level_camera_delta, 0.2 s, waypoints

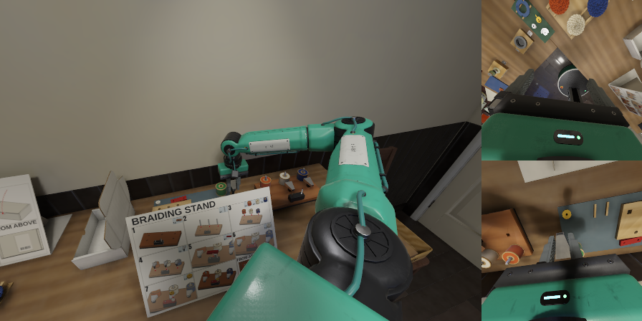R -29 545 578, 0 100 0, -96 0 -29, 26. L -657 305 -17, 0 100 0, 60 0 80, 110. Base. Head -53 35. Camera 682, 0 58 82, 100 0 0

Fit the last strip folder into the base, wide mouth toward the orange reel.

R551496516500501499474 L499501499500500500500 B500501500
